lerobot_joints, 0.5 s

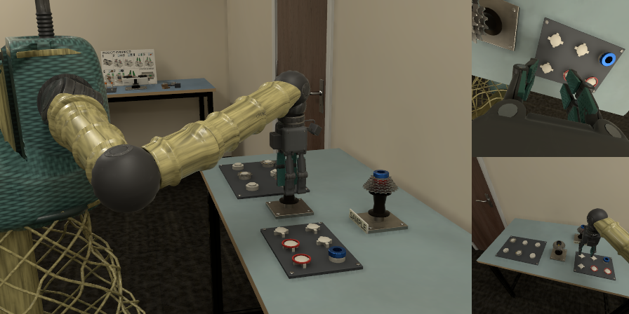R joints 149 96 41 121 -89 -100 40, 519 -555 145, 1 2 -100, -21 -98 -2, 53. Torso joints 617. Base. Camera -96 -1577 564, 40 87 -28, 91 -42 -3
{"j1.pos": 149.0, "j2.pos": 95.6, "j3.pos": 40.7, "j4.pos": 120.5, "j5.pos": -88.8, "j6.pos": -99.6, "j7.pos": 39.7, "grip.pos": 48, "t1.pos": 617.0, "forward.pos": 0.0, "left.pos": 0.0, "turn_left.pos": 0.0}

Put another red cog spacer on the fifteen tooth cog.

{"j1.pos": 143.4, "j2.pos": 106.2, "j3.pos": 43.8, "j4.pos": 119.3, "j5.pos": -98.7, "j6.pos": -101.2, "j7.pos": 30.1, "grip.pos": 45, "t1.pos": 617.2, "forward.pos": 0.0, "left.pos": 0.0, "turn_left.pos": 0.0}
